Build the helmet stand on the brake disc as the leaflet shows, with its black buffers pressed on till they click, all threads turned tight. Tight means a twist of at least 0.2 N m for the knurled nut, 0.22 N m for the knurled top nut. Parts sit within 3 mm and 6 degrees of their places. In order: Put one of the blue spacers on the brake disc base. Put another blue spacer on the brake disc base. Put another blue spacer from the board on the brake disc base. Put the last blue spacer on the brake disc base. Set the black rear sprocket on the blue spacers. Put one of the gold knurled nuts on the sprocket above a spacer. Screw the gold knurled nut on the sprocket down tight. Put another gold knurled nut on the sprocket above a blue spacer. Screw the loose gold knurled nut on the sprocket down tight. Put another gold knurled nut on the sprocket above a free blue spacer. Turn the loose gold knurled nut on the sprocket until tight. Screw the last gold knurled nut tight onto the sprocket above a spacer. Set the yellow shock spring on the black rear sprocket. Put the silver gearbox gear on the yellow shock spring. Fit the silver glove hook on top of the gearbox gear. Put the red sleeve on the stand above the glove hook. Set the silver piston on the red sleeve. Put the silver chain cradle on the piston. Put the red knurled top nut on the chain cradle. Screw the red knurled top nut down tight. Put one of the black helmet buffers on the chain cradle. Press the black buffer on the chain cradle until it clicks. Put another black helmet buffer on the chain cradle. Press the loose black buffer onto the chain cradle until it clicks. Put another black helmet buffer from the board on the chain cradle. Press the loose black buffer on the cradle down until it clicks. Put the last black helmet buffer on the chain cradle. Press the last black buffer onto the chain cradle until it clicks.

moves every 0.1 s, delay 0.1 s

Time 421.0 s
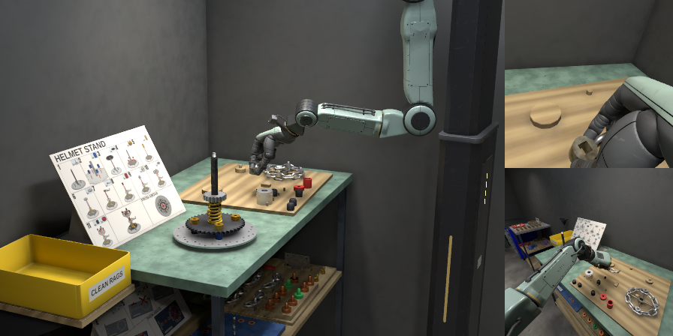C515 R502658824462591484454496589015t521533648i520578650m508554575r487552567e627614804

R485475460499482500500t504538485
R485475459499481500500
R484474459499481500500
R484474459499482500500
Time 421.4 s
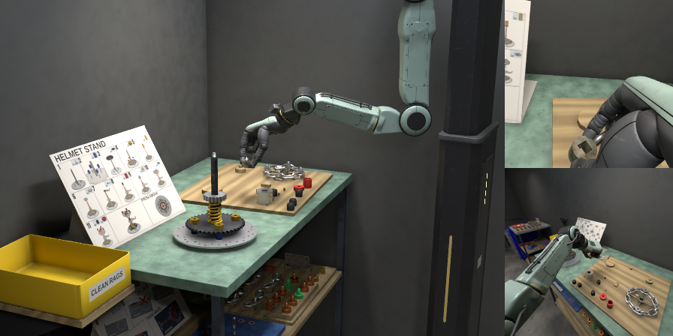C515 R496648806468591474432497573014t521533648i522578650m508554575r487552567e623614804

R484473459499482500500
R484474459500482500500
R484474459500482500500
R484474458499482501500
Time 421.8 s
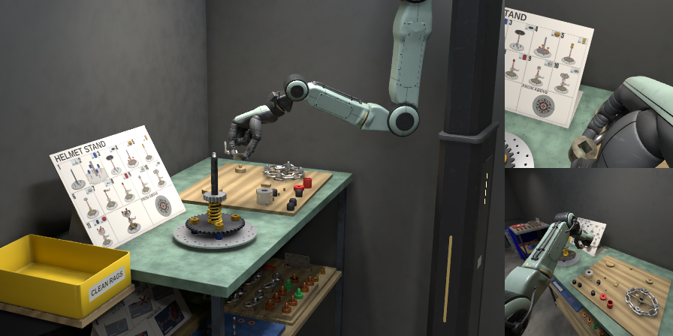C515 R490637787476591466415497552014t521533648i522578650m508554575r487552567e612614804

R484474458499482501500
R485474458500483501500
R484475458500483501500
R484476457499482500500
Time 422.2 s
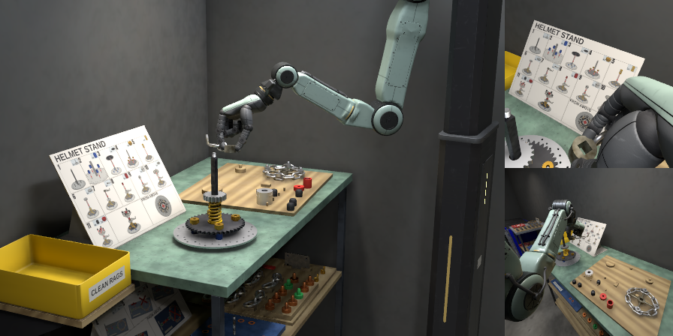C515 R483626769485591461404496528014t520533648i522578650m508554575r487552567e599612801

R484476457499482500500
R484480458499483500500
R487491466499486500500
R491501476500490500500
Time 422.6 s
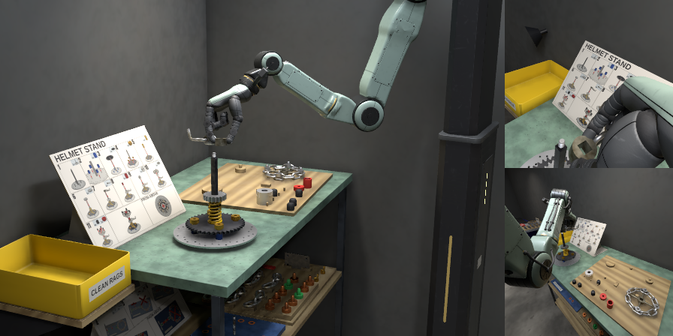C515 R477616750496591459400496501014t520533648i522578650m508554575r487552567e583608796

R496503488500495500500
hold
hold
hold
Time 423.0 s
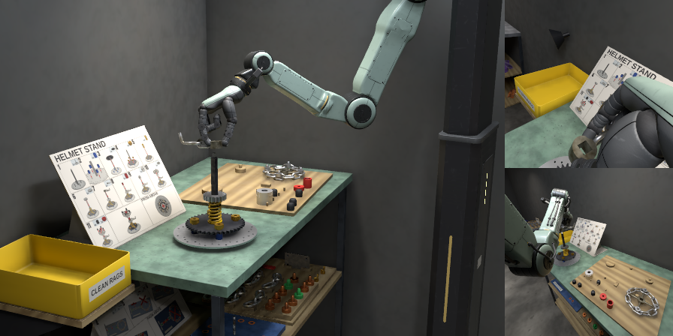C515 R475617743501591459400497492014t520533648i522578650m508554575r487552567e578606794

R499501500501501501500
R499502499503502501500
R499502499505502501500
R499501499505501501500
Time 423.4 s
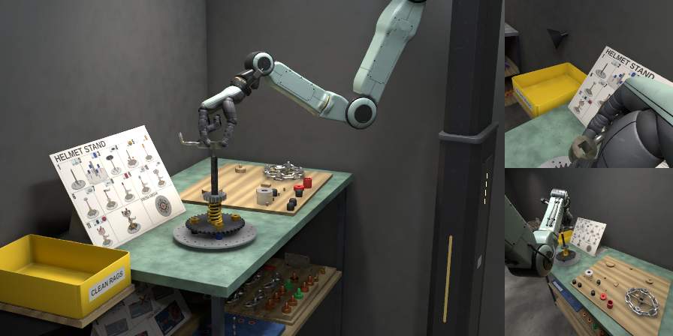C515 R474617743500592460400497493014t520533648i522578650m508554575r487552567e579606793

R499501500505501501500
R499501500505502501500
R499501499504502501500t506538485i506461482
R499501499504502501500
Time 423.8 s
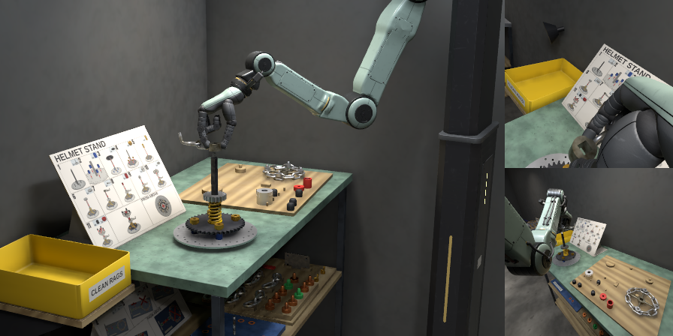C515 R474618743498594467400496495014t520533648i522578650m508554575r487552567e578605791

R499503500504501501500
R499506500503501501500
R500509500
R500512500
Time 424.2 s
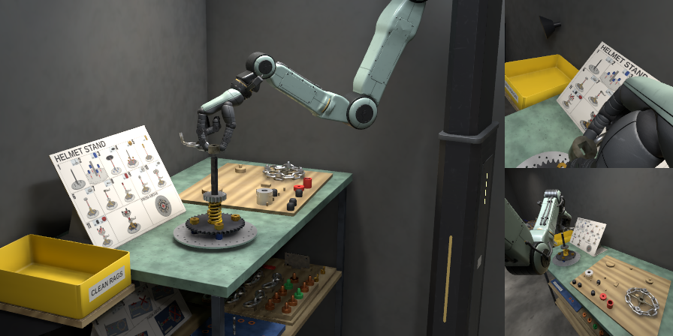C515 R473620743496596472400495497014t522533648i521578650m508554575r487552567e578605790

R500514500
R500516500
R500525501
R500534501
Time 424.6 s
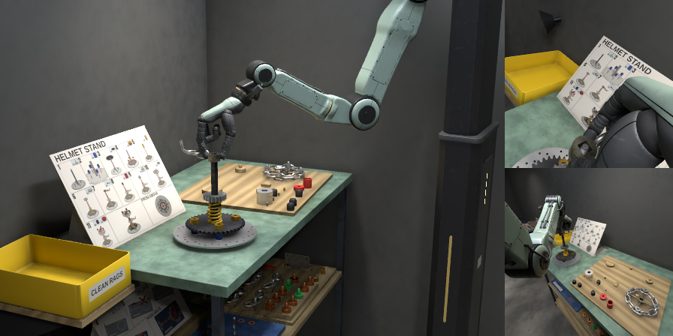C515 R473627743496596473400495497014t522533648i521578650m508554575r487552567e580606791

R500540500
R500541500t502530490i505470489
R500534500t501510497i502489497
R501525501t501500500i500501500
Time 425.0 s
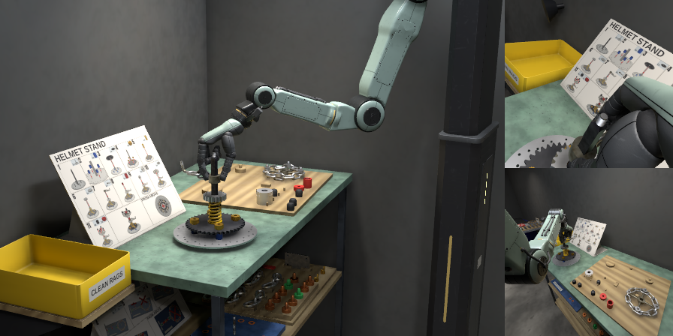C515 R473643743496596473400495497014t521533648i520578650m508554575r487552567e585608792

R501514501t500499500
hold
Rt500499500i500500499
Rt500497500i499502500
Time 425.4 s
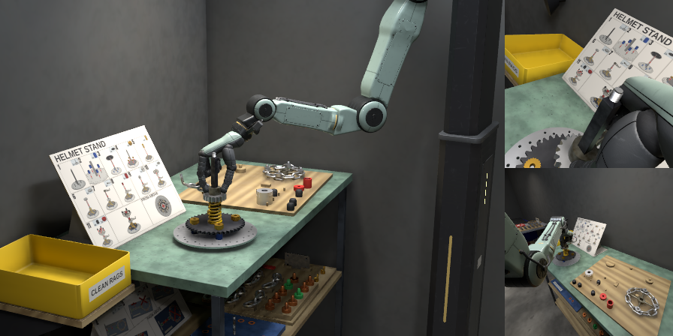C515 R473650743496596472400495497018t521531648i520580650m508554575r487552567e586608793

Rt499493500i499506500m500499504r500498504
Rt498490500i499510500m500499507r500497507
Rt498491500i500507500m500499507r500497509
Ri500503500m499500507r500498507
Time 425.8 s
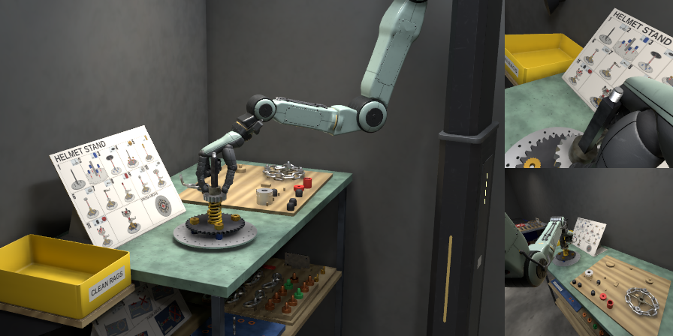C515 R473650743496596473400495497025t521526648i519586650m508553579r487550570e586608793

R500496500t499500500m499500507r500500505
R500486503t500502500i500499500m500499506r500500503
R503478509t500504501i500497500r500500502
R510478521499499500500t500505500i500495499
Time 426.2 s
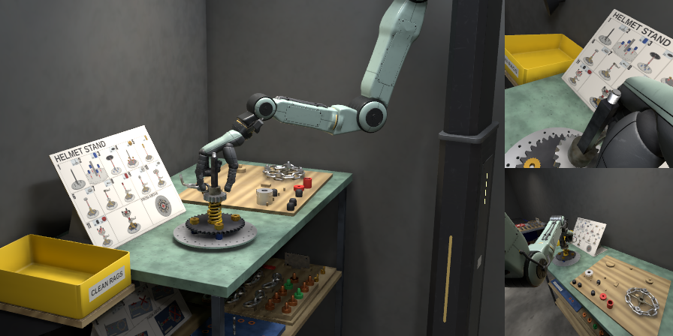C515 R473648743496596473400495497030t520522648i520589650m508553588r487549578e586609793

R519484532498499500500t499500500i500499500r500500501
R526494540497499500500t500501500i500499500
R529502544497499500500t500509499i501491499m500500499r500500499
R531507545498499499500t500499500i499500500r500500499
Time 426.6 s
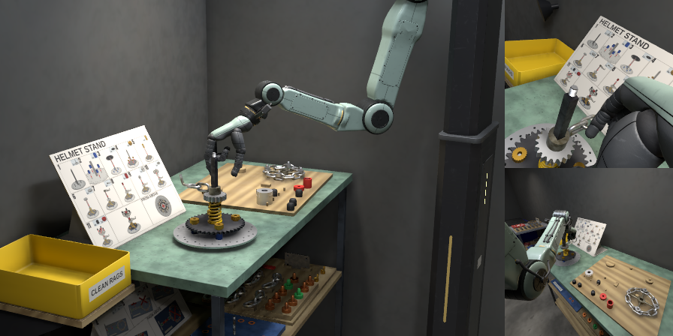C515 R480641756495595470400494496026t519524649i520587650m508552589r487548580e594611799

R531509544498499499500t500499500i500502500m500500501r500500501
R531511543498499499500r500500501
R531511543498499499500i500502500
R531511543498499499500
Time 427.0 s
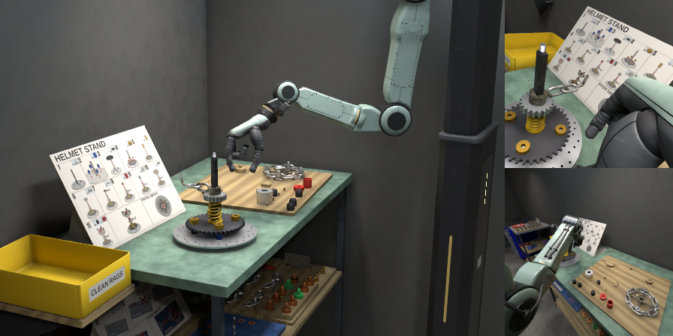C515 R494644775496594467400494495025t519526648i520586650m508552589r487548580e610614804

R531512544
R531513544499500499500
R530513543498500499500
R530514543498499499500
